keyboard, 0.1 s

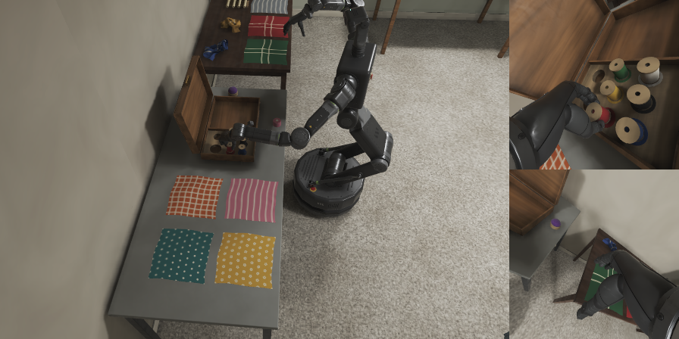R 230 1213 2045, 0 100 0, -99 0 17, 96, tips 15 -12 123, 21 106 124, 4 106 125, -13 107 122, -28 104 102. L -163 1456 1326, 0 100 0, 71 0 -70, 29, tips 15 -23 125, 24 -67 126, 6 -67 125, -10 -43 56, -22 -42 51. Base. Camera 2336, -1 78 62, 100 2 0

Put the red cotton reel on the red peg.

L> f2 x15
